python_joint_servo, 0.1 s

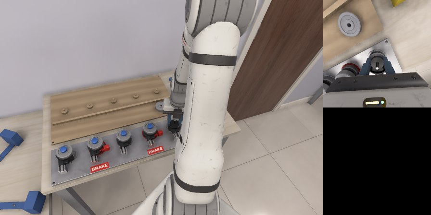R joints 49 24 134 0 23 2, 305 -280 922, 0 0 -100, -77 -63 0, 36. Torso joints 553. Base. Camera 50 155 1594, 39 -52 -76, -74 -66 6
arm.servo_j([0.851, 0.417, 2.333, -0.008, 0.394, 0.040])
arm.gripper.move(0.036)
torso.move(0.553)
base.move(0.000, 0.000, 0.000)

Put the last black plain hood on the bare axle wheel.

arm.servo_j([0.851, 0.420, 2.333, -0.007, 0.391, 0.040])
arm.gripper.move(0.048)
